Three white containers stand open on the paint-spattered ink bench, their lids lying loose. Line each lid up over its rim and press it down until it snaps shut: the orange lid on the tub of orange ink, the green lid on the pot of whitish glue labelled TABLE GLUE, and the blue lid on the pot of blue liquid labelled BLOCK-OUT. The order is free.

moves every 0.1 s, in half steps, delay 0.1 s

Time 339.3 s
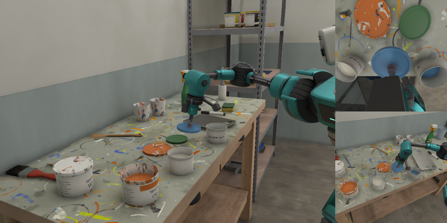C517 R522597516480598502531504595000e580556562

R583488554503500500500
R582490556504500501500e581552533
R576492553e581544528
R569496546503500500500e573532518
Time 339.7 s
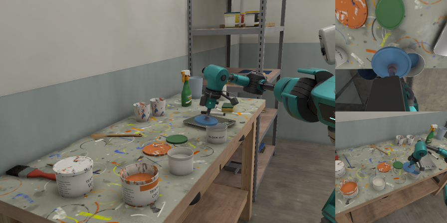C517 R540594528478597503531504595000e598568571

R555500537e564524513
R538500527e547512508
R519502515e524502503
R507502507e511498502
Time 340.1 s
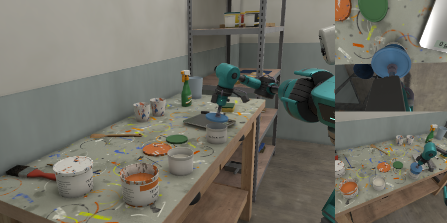C517 R551594535478597504531503595000e612573574

R503498503
R500500500501500501500
hold
hold
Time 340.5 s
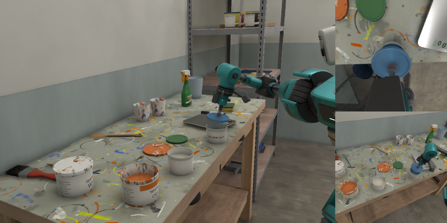C517 R552594536478597505531502595000e614573574

R500520500499502501500
R501540499
R501538499
R500526500
